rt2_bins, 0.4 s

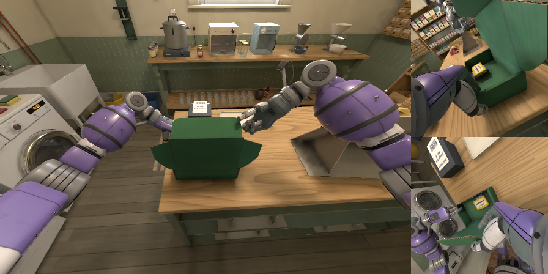R 457 -100 1107, -40 91 -10, 24 0 -97, 23, tips 15 20 125, 15 72 125, 6 43 74, -10 41 66. L 508 112 940, -14 -13 -98, -4 99 -12, 22, tips 15 -21 124, 15 -73 125, 6 -44 77, -10 -40 66. Base. Head 0 46. Camera 141 0 1374, 70 0 -72, 0 -100 0

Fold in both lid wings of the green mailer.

0 139 91 130 122 98 144 195 128 128 128 128 128 128 128 128 128 128 128 128 124 147 177 125 113 158 195 128 128 128 128 128 128 128 128 127 128 128 128 128 128 128 128 128
